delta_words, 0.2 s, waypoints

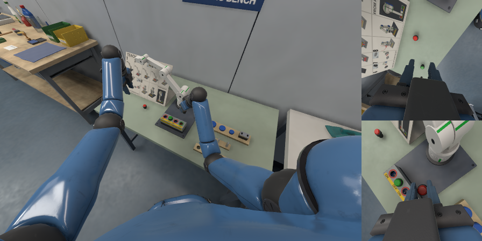R 20 588 536, -27 87 41, 83 0 56, 27. L -305 489 601, -2 99 17, -26 16 -95, 38. Base. Camera 1507, 0 80 60, 100 0 0

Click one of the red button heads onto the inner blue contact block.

R left 36 up 2 near 26 ccw 8 close 27 L right 0 tipaway 0 B500500500
